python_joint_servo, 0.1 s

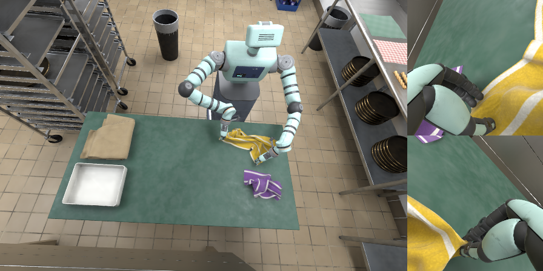R joints 94 60 -94 122 70 -94 138, 519 -166 49, 7 -2 -100, 96 -27 7, 0, tips 12 32 105, 18 43 106, 4 42 106. L joints 74 29 -46 54 100 -70 -15, 665 75 13, 0 0 -100, -48 88 0, 27, tips 13 -20 105, 18 -59 105, 4 -59 105. Torso joints 183. Base. Camera 1022 -376 1147, -43 7 -90, 2 100 7
right.servo_j([1.641, 1.055, -1.640, 2.125, 1.215, -1.643, 2.408])
right.gripper.move(0.000)
right.move_thumb(0.012, 0.032, 0.105)
right.move_index(0.018, 0.043, 0.106)
right.move_middle(0.004, 0.042, 0.106)
left.servo_j([1.295, 0.514, -0.808, 0.938, 1.745, -1.221, -0.267])
left.gripper.move(0.027)
left.move_thumb(0.013, -0.020, 0.105)
left.move_index(0.018, -0.059, 0.105)
left.move_middle(0.004, -0.059, 0.105)
torso.move(0.183)
base.move(0.000, 0.000, 0.000)

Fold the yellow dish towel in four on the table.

right.servo_j([1.642, 1.056, -1.639, 2.124, 1.216, -1.643, 2.407])
right.move_thumb(0.015, 0.056, 0.096)
right.move_index(0.016, 0.027, 0.098)
right.move_middle(0.004, 0.034, 0.102)
left.servo_j([1.299, 0.502, -0.806, 0.919, 1.743, -1.214, -0.280])
left.gripper.move(0.018)
left.move_thumb(0.013, -0.024, 0.105)
left.move_index(0.018, -0.054, 0.105)
left.move_middle(0.004, -0.054, 0.105)
